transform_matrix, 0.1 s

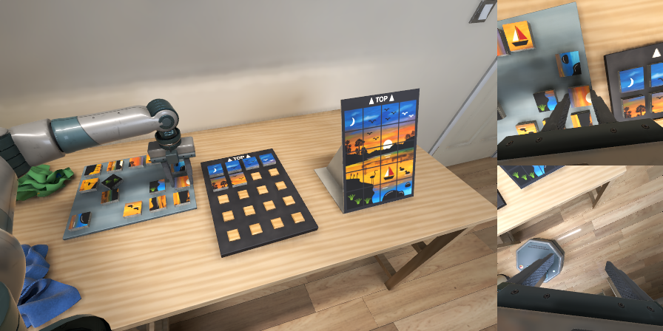R 386 -462 274, 0 0 -100, 0 -100 0, 128. L 570 397 25, 0 0 -100, 50 -86 0, 49. Base. Head 17 44. Camera 132 24 612, 69 21 -70, 29 -96 0
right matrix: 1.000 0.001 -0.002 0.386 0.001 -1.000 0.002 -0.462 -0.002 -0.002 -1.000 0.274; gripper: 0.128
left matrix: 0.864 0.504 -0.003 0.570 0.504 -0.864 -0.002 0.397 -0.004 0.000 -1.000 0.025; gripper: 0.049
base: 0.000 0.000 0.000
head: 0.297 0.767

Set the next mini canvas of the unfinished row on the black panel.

right matrix: 1.000 0.001 -0.002 0.385 0.001 -1.000 0.002 -0.461 -0.002 -0.002 -1.000 0.274
left matrix: 0.864 0.504 -0.004 0.570 0.504 -0.864 -0.002 0.396 -0.004 -0.001 -1.000 0.032; gripper: 0.042
